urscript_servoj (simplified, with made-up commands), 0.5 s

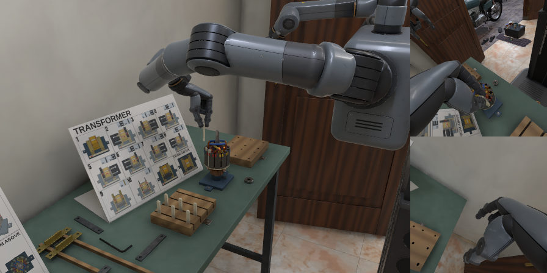R joints 116 117 -120 114 -96 50 -150, 499 -389 317, 0 0 -100, 99 -15 0, 50, tips 16 1 124, 28 91 126, 6 44 75, -13 40 66. L joints 95 47 -110 73 -28 72 96, 515 53 248, -22 14 -97, 35 94 6, 0, tips 16 -36 123, 24 -51 125, 6 -45 64, -14 -43 56. Torso joints 727. Base. Camera 16 1016 704, 41 -81 -42, -89 -46 0
right: servoj([2.0196, 2.0475, -2.0859, 1.9849, -1.6810, 0.8765, -2.6264])
right: rq_move(122)
right: set_thumb([0.016, 0.001, 0.124])
right: set_index([0.028, 0.091, 0.126])
right: set_middle([0.006, 0.044, 0.075])
right: set_ring([-0.013, 0.040, 0.066])
left: servoj([1.6646, 0.8264, -1.9217, 1.2787, -0.4803, 1.2534, 1.6708])
left: rq_move(255)
left: set_thumb([0.016, -0.036, 0.123])
left: set_index([0.024, -0.051, 0.125])
left: set_middle([0.006, -0.045, 0.064])
left: set_ring([-0.014, -0.043, 0.056])
set_torso([0.727])
set_base([0.000, 0.000, 0.0000])

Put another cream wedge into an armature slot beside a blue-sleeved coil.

right: servoj([2.0211, 2.0472, -2.0838, 1.9891, -1.6835, 0.8803, -2.6213])
left: servoj([1.6204, 0.4018, -1.9282, 0.7748, -0.4900, 1.5539, 1.3508])
left: set_thumb([0.017, -0.043, 0.121])
left: set_index([0.023, -0.044, 0.122])
left: set_ring([-0.013, -0.042, 0.057])
set_base([0.000, 0.000, -0.0003])
